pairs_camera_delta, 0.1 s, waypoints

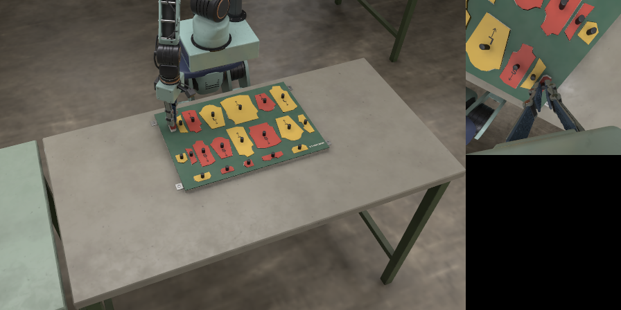R -211 -124 1666, -7 65 76, -31 71 -63, 10. Base. Camera 1222, 2 -66 -76

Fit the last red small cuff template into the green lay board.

position x=+0 y=+5 z=+4 grip=-10
